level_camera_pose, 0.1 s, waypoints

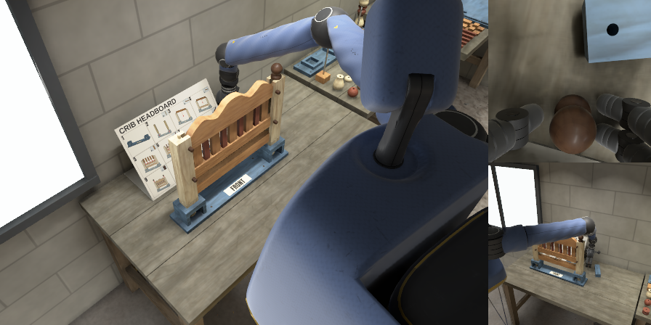R -63 1164 1288, -4 100 -6, 87 1 -50, 48, tips 0 -36 176, 15 34 178, -15 34 178. Base. Camera 1889, 1 74 68, 100 -1 0
R484791572496600494587501450048t500500500i500500500m500500500 B500500500

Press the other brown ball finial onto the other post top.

R484791572496600495586501449049t500499501i500501500
